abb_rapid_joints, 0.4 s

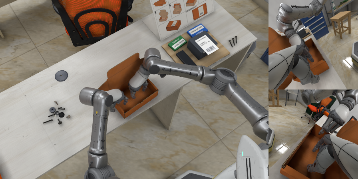R joints 66 24 -49 75 89 -78 -41, 677 19 20, -5 -5 -100, -11 99 -4, 31, tips 13 18 134, 16 83 136, 7 47 80, -11 44 71. L joints 46 33 -19 96 81 -96 -33, 646 155 63, -7 -3 -100, -11 99 -2, 32, tips 13 -18 134, 16 -85 135, 6 -47 86, -11 -43 71. Torso joints 574. Base. Camera 120 372 1302, 41 -24 -88, -52 -86 -1
T_ROB_R: MoveAbsJ [65.9,23.8,-49.0,75.2,89.0,-77.8,-40.7], vmax, fine, tool0;
T_ROB_R: g_MoveTo 30.8;
T_ROB_R: Set_thumb [13.2,18.2,134.5];
T_ROB_R: Set_index [16.1,83.4,135.9];
T_ROB_R: Set_middle [7.1,47.1,79.9];
T_ROB_R: Set_ring [-10.8,43.8,71.0];
T_ROB_L: MoveAbsJ [46.4,33.0,-18.7,95.5,81.5,-95.9,-33.0], vmax, fine, tool0;
T_ROB_L: g_MoveTo 32.1;
T_ROB_L: Set_thumb [13.2,-18.0,133.9];
T_ROB_L: Set_index [16.4,-85.1,135.5];
T_ROB_L: Set_middle [6.4,-47.4,86.0];
T_ROB_L: Set_ring [-10.8,-43.4,70.9];
Set_torso [573.8];
Set_base [0.0,0.0,0.0];

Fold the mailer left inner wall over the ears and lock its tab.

T_ROB_R: MoveAbsJ [65.8,23.4,-49.9,74.7,88.1,-77.6,-40.4], vmax, fine, tool0;
T_ROB_R: g_MoveTo 36.9;
T_ROB_R: Set_thumb [13.1,17.8,134.5];
T_ROB_R: Set_index [14.1,95.0,135.4];
T_ROB_R: Set_middle [7.1,47.1,80.0];
T_ROB_R: Set_ring [-10.8,43.8,71.1];
T_ROB_L: MoveAbsJ [49.1,32.5,-16.8,95.8,83.8,-95.7,-31.0], vmax, fine, tool0;
T_ROB_L: g_MoveTo 30.8;
T_ROB_L: Set_thumb [13.2,-17.2,133.9];
T_ROB_L: Set_index [16.3,-83.7,135.5];
T_ROB_L: Set_middle [6.4,-46.3,82.9];
T_ROB_L: Set_ring [-10.8,-43.7,70.2];
Set_base [0.0,-0.1,0.0];
